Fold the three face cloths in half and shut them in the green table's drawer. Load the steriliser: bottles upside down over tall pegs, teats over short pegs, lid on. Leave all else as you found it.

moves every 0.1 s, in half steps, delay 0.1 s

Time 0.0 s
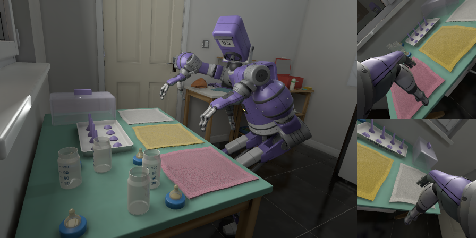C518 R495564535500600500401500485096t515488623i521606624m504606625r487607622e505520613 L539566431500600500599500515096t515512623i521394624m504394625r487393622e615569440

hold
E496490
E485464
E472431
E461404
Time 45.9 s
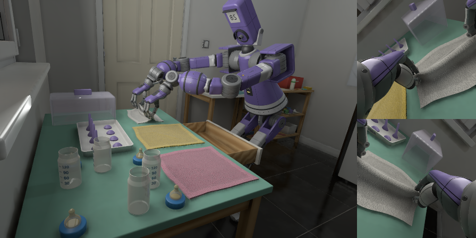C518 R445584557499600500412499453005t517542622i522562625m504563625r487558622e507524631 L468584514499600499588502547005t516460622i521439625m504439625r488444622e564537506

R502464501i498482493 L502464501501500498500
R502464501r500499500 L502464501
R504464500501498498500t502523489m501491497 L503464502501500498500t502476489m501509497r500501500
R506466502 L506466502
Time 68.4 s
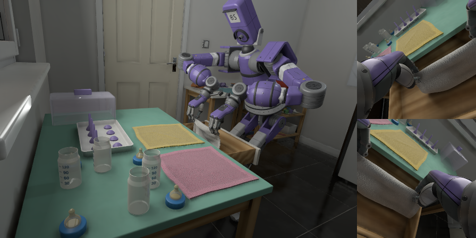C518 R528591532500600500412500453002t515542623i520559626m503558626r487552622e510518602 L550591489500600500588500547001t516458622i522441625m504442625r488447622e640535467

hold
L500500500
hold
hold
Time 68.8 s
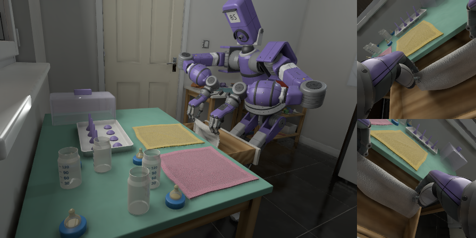C518 R528591532501600500412501453002t515542623i520559626m503558626r487552622e510517602 L550591489500600500588500547001t516458622i522441625m504442625r488447622e640535467

R497486498 L498486499
R495472497 L495472497
R492460495 L493462496
R492456495e498464499 L493456496
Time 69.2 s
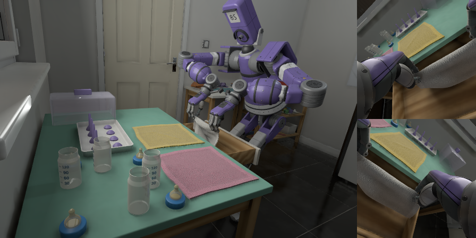C518 R528587531500600500412501453002t515542623i520559626m503558626r487552622e509515603 L549587489500600500588500548001t516458622i522441625m504442625r488447622e639534467

R491454492e498466503 L494452494
R491454492e498474506 L494454494
R490454494e500470504 L492454495
R492456495 L492456495
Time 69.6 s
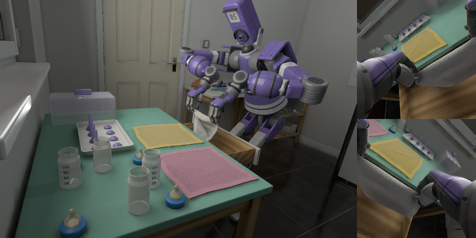C518 R526577530501600500412501453002t515542623i520559626m503558626r487552622e509508604 L548577487500600500588500547001t516458622i522441625m504442624r488447622e638531465

R490454494 L489454495
R487454494 L489454495
R487454494 L490456494
R489456495 L488456492
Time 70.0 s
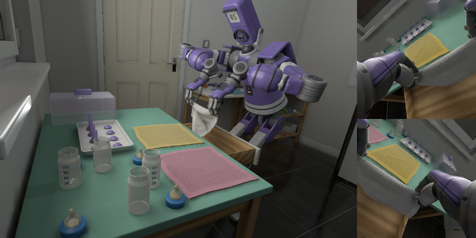C518 R523567529501600500412500453002t515542623i520559626m503558626r487552622e509502605 L546567486500600500588500547001t516458622i522441625m504442624r488447622e635529464

R492462495 L490462494
R493474496 L494474498
R497484498 L496486500
L498496499
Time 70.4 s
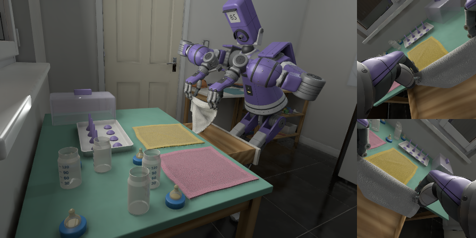C518 R521559528501600500412501453002t515542623i520559626m503558626r487552622e509498606 L544559485500600500588500547001t516458622i522441625m504442624r488447622e632527464

R500500500
hold
hold
hold
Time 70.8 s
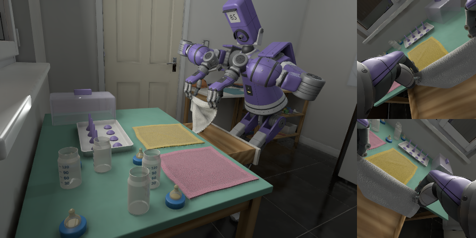C518 R521559528501600500412501453002t515542623i520559626m503558626r487552622e509497606 L544559485500600500588500547001t516458622i522441625m504442624r488447622e632527464

hold
L500502500
hold
hold
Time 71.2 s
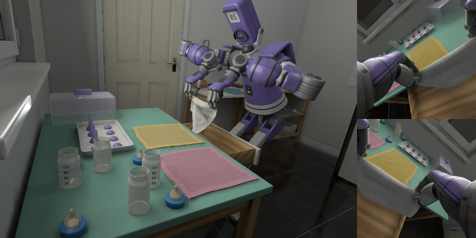C518 R521559528501600500412501453002t515542623i520559626m503558626r487552622e509497606 L544559485500600500588500547001t516458622i522441625m504442624r488447622e632527464

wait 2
R485488519 L488488519e475498498
R473476539 L475476539
R465468551 L465466551
R463466555 L462466556
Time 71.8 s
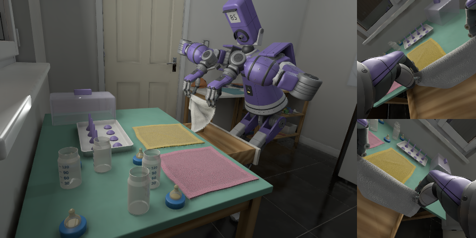C518 R519557532500600500412500453002t515542623i520559626m503558626r487552622e508496611 L541557489500600501588500548001t516458622i522441625m504442624r488447622e627528464

R462468556 L462468556
R461470558 L461470558
R457474560 L457472560
R457478560e508492576 L457478560e418490528
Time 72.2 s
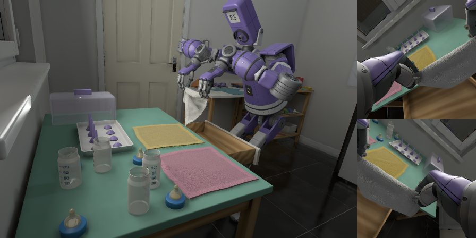C518 R510550544500600500412500453002t515542623i520559626m503558626r487552622e507494628 L533550502500600501588500548001t516458622i522441625m504442624r488447622e608530467

R456484562e513494577 L455484564e423474527
R455488564 L455488564e429462526
R453492563 L455492564e434462529
R451494561 L453494563e436462533
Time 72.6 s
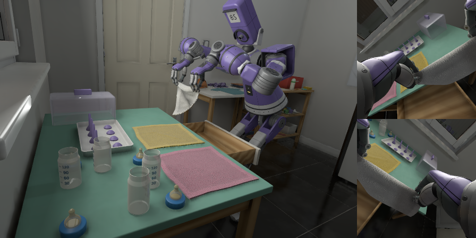C518 R501546558501600500412500453002t515542623i520559626m503558626r487552622e510493644 L523546515501600500588499548001t516458622i522441625m504442624r488447622e591525473

R451496559 L449494558e442466534
R449496550 L449496550e446478539
R446494537 L448496538
R444498524 L444498524
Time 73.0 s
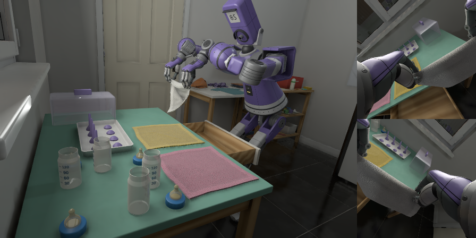C518 R490545570501600500412501453002t515542623i520559626m503558626r487552622e514496658 L512545528501600500588499548001t516458622i522441625m504442624r488447622e578518481

R446498511 L447498509
R454498501 L455500500
R473500497499500502500 L473500497
hold
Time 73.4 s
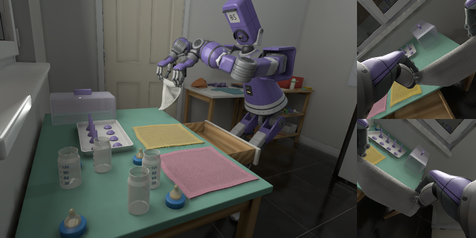C518 R478544573501600500412501453002t515542623i520559626m503558626r487552622e515497659 L501545531501600500588499548001t516458622i522441625m504442624r488447622e571517488

L500498500499500502500
hold
hold
hold
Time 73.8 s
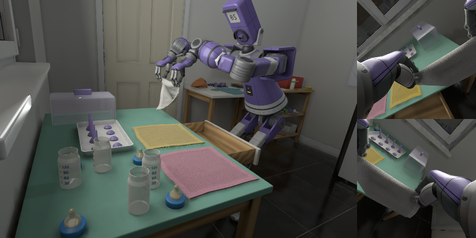C518 R477545573500600500412500453002t515542623i520559626m503558626r487552622e515497659 L500544531500600500588500548001t516458622i522441625m504442624r488447622e570517488

hold
hold
hold
hold
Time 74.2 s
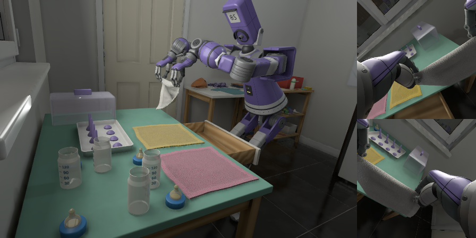C518 R477545573500600500412500453002t515542623i520559626m503558626r487552622e515497659 L500544531500600500588500548001t516458622i522441625m504442624r488447622e570517488

hold
hold
hold
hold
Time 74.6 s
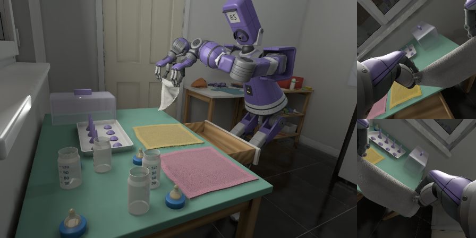C518 R477545573500600500412500453002t515542623i520559626m503558626r487552622e515497659 L500544531500600500588500548001t516458622i522441625m504442624r488447622e570517488

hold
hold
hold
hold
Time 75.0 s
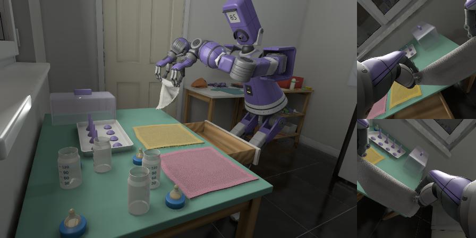C518 R477545573500600500412500453002t515542623i520559626m503558626r487552622e515497659 L500544531500600500588500548001t516458622i522441625m504442624r488447622e570517488

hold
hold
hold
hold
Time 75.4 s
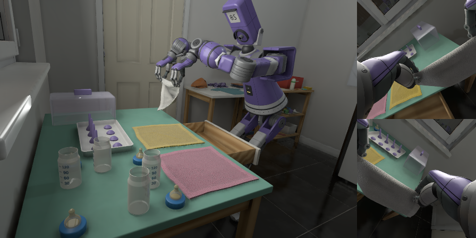C518 R477545573500600500412500453002t515542623i520559626m503558626r487552622e515497659 L500544531500600500588500548001t516458622i522441625m504442624r488447622e570517488

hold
R502500501 L502502501
R513510506 L513512506
R525522513 L523522512
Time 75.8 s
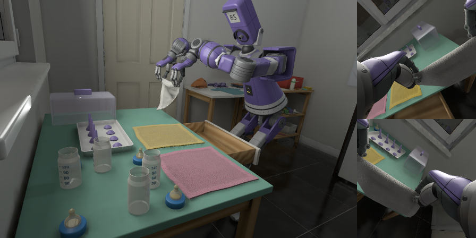C518 R477545573500600500412500453002t515542623i520559626m503558626r487552622e515497659 L500545531500600500588500548001t516458622i522441625m504442624r488447622e570517488

R531530518 L531528518
R533532519 L535532520
R531534518 L533536516e509516494
R530538517 L531538515
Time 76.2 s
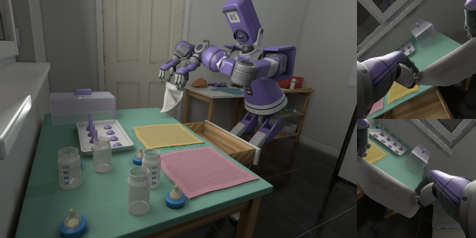C518 R483550576500600500412500453002t515542623i520559626m503558626r487552622e516500664 L506550534500600500588500547001t516458622i522441625m504442624r488447622e572521487

R526544514 L526542514
R521546511 L519546512
R515548507e501510506 L513548506
R510552504 L510552504
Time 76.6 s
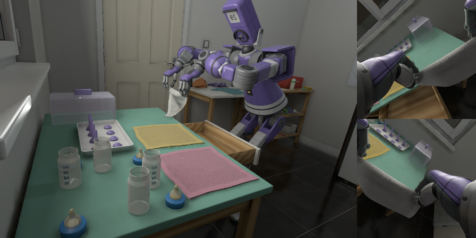C518 R489559580500600500412500453002t515542623i520559626m503558626r487552622e518504667 L512559537500600500588500548001t516458622i522441625m504442624r488447622e574526486

R506552502 L505554503
R502552501 L502552501e510518499
R496550500 L497550498e510518499
R490548496 L490548494e509520501
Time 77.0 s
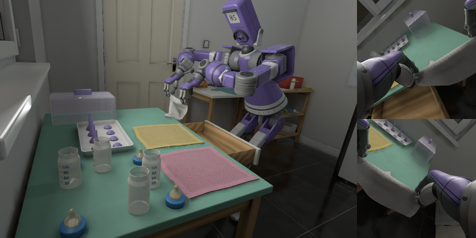C518 R491571580500600500412500453002t515542623i520559626m503558626r487552622e517507666 L513571538500600500588500547001t516458622i522441625m504442624r488447622e576532486

R480544490 L482544491
R474540486 L474538486
R467532481 L467532481
R462524478 L462524478
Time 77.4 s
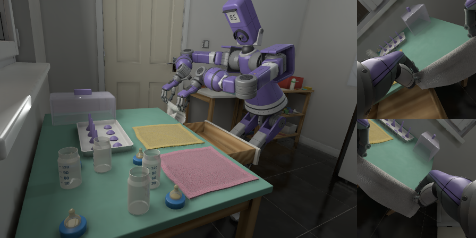C518 R487581578500600500412500453002t515542623i520559626m503558626r487552622e515511663 L509581536500600500588500548001t516458622i522441625m504442624r488447622e577535487

R456518476 L456518476
R454512475 L454512475
R454508475 L454510475e487490509
R452506474 L452508474
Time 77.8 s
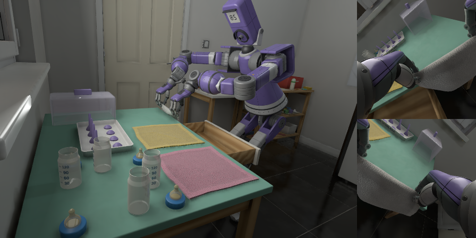C518 R478585573501600500412500453002t515542623i520559626m503558626r487552622e512513656 L500585531501600500588499547001t516458622i522441625m504442624r488447622e576537489

R452504474 L452504474
R452504474498500503500 L452504474499500502500
R451504476 L454502475498500503500
R451504476498500503500 L454502475498500506500
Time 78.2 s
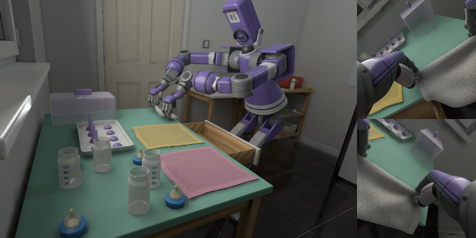C518 R467586568500600500412500453002t515542623i520559626m503558626r487552622e509513648 L490586525500600500588500548001t516458622i522441625m504442625r488447622e572535492

R452502474 L452502474
R452502474500502504500 L452504474498500503500
R456502476498502506500e493500462 L454502475498500503500
R459502479i500480492m501489495 L457500478498500503500
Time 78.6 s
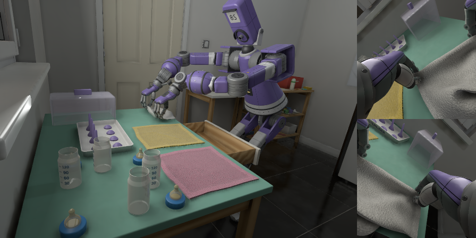C518 R456587562498600499412498453002t515542623i520559626m503558626r487552622e507515640 L479587520498600499588502547001t516458622i522441625m504442625r488447622e569534496

R462500478498500503500 L462500481498500503500
R469502482 L470502483
R482500491r500499500 L483502489
L495500497501500503500
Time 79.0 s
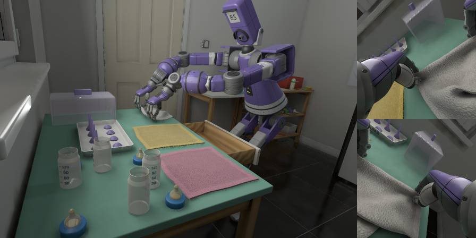C518 R448587558496600498412496453002t515542623i520559626m503558626r487552622e506515632 L471587515497600498588504547001t516458622i522441625m504442625r488447622e565533501

R500500500499500502500 L500500500
L500500500499500502500
hold
hold
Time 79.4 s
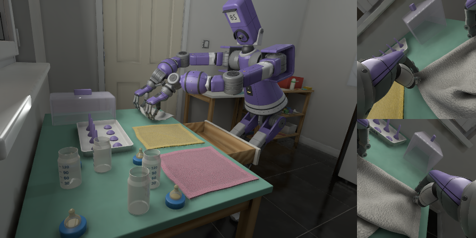C518 R448587557495600497412495453002t515542623i520559626m503558626r487551622e506516632 L470587515495600498588505547001t516458622i522441625m504442625r488447622e565533501

hold
R497504501502500497500
R496508500504500493500t502518492i500485494m501492496r500502500
R497506498504500493500t501501499i501497498m501501499r500507499
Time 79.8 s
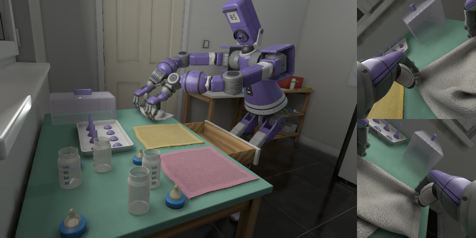C518 R447588557497600498412497453002t515542623i520559626m503558626r487551622e506516631 L470587515495600497588505547001t516458622i522441625m504442625r488447622e565533501

R495504497503500495500t500494501i501500499r500507499
R493502496500500496500t499487501i500506499m500506499r501507499
R495500497500500496500t499491502i500502500m500502500r500505500
R495498497502500497500t500486501i500507500m500507500r500509501
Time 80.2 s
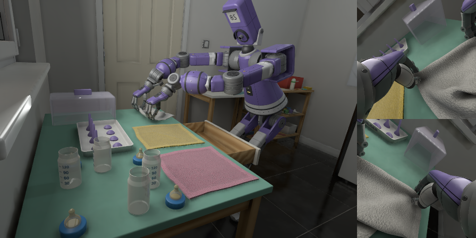C518 R446589557501600500412501453013t515534624i521562625m504562625r488559621e506516628 L470587515495600497588505547001t516458622i522441625m504442625r488447622e565533501

R493498496502500497500i500503500m500503500r500506501
R493496496503500495500t500486500i500508500m500507500r500509500
R492492497504500493500t500492500i500502500m500502500r500503500
R490486496505500492500t500494500i500506500m500506500r500507500
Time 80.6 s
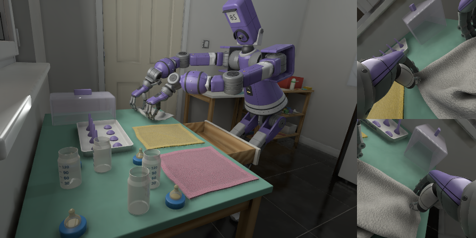C518 R445588556505600502412506453033t515521624i521568625m504568625r488569622e506516625 L470587515495600497588505547001t516458622i522441625m504442625r488447622e565533501

R493482496505500492500t500501500i500503500m500503500r500504500
R493478496504500493500t500497500i500509500m500509500r500508500
R495478497504500493500t500494500i500510500m500510500r500509500
R497486498t500494500r500508500
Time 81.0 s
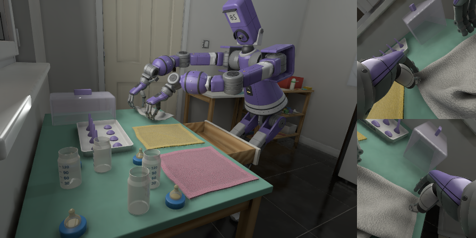C518 R444584555511599506413512453043t515517624i521575625m504575625r487576622e506515621 L470587515495600497588505547001t516458622i522441625m504442625r488447622e565533501

hold
hold
hold
R504502493497500501500t500502500i500498500m500498500r500498500 L501500498508500503500e505496489
R511504483493500503500t500507500i500497500r500494500 L502500497517502506500
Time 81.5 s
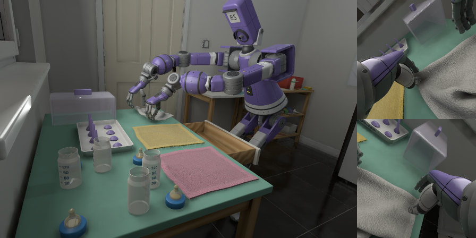C518 R444583555512599507413514453054t515512624i521581625m504581625r487582622e506514619 L470587515495600497588505547001t516458622i522441625m504442625r488447622e565533501

R515506476491500506500t500503500i500498500r500498500 L500500496522502510500
R516508475490500505500t500505500i500495500m500495500r500495500 L502500497524500511500
R514506478491502504500i500495500m500495500 L502498497520500510500
R511506483493502503500m500495500 L502498497516502508500
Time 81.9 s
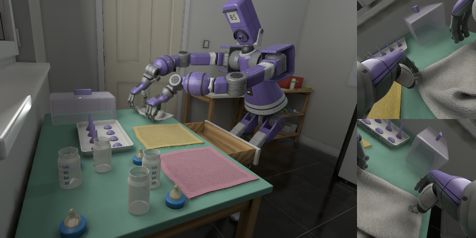C518 R446584550509600501412508453047t515517625i521578625m504579625r487578622e506515621 L470587515489599512588504547001t516458622i522441625m504442625r488447622e569535496

R506514490t500507499i500497500m500499500 Lt502476489
R503524495t500501500i500499500m500499500 L500500500503500502500
R501524498 Li498519493
R501520498 Lm501508496
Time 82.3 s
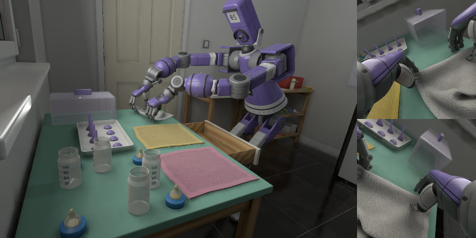C518 R448587548508600498412506453037t515522624i521573625m504574625r487575622e506517620 L470587515486597520588504547001t516457622i522441626m504442625r488447622e571536494

R500514500 Li498520492m501509496
R500510500t500498500 Lt503476488r500501500
R500508500
hold
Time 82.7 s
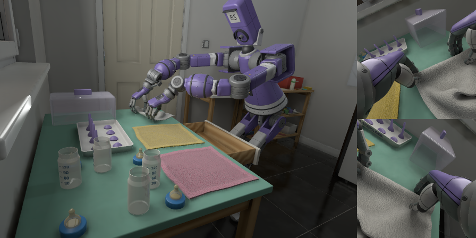C518 R448590547507600498412506453038t515521624i521573625m504574625r487575622e507518619 L470587515485597520588504547001t516457623i521441626m505442625r488448622e571536494

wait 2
Rm500501501
Rt500501500i500499500m500499501r500498500
R503506502t500504500i500498500m500500501r500494500
R505506503t501511498i500495499m500498499r500494500 L498500499
R505508503t501520496i499490498m500495499r500495500
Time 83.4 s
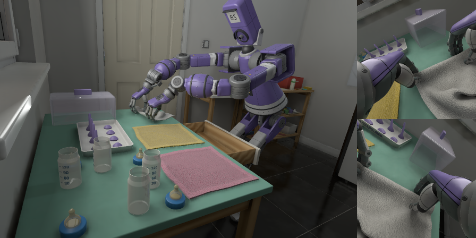C518 R448590547507600498412505453036t515522624i521572625m504574625r487571622e507518619 L470587515485597520588504547001t516457622i521441626m505442625r488448622e571536494

R505508503t501519495i499490498m500492498r500497500
R507506504t502521493i499487497m500491499r500497500
R507504504t502517493i500489497m500490498r500496500
R505502503t501512496i500491498r500496500
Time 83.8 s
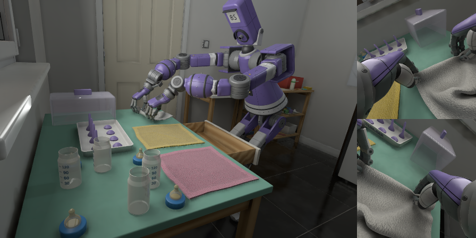C518 R449590548507600498412505453006t517543619i520561623m504566623r487567622e506518620 L470587515485597520588504547001t516457622i521441626m505442625r488448622e571536494

R505502503t501509497m500495500r500496500
R505502503t500508498i500490498r500496500
R505502503m500496500r500496500
R505502503t500507498r500496500
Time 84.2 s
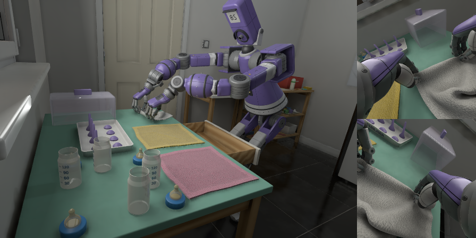C518 R450590548507600498412505453002t517544620i521562624m504561624r487562622e506518621 L470587515485597520588504547001t516457622i521441626m505442625r488448622e571536494

R504504505t500508497i499489497m500496499r500496500
R504504505
R505504503t500511496i499486496m501495499
R505504503t501516492i500483494m501494498r500499500
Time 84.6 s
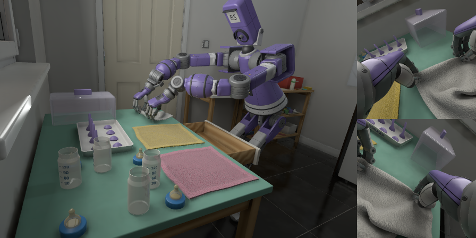C518 R450590549507600497412505453001t517544620i520561625m504559624r487557622e506518622 L470587515485597520588504547001t516457622i521441626m505442625r488448622e571536494

R505504503t502518492m501493498r500499500
Ri500482493r500498500
Rt501518491m500493497
Rt501519491i498481493m500492497r500498500
hold
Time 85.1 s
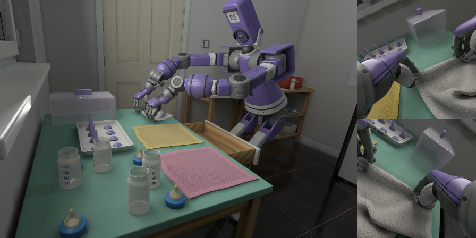C518 R451590549507600498412505453000t518545621i522561625m505559625r487556622e506517623 L470587515485597520588504547001t516457622i521441626m505442625r488448622e571536494

R502502501 L500498500
R501494503497500501500i499481493m500491497r500499500 L500490500499500497500
R502482504494500501500t502520490 L502480501499500494500
R502470504493500500500i500480492r500498499 L502472501497500493500
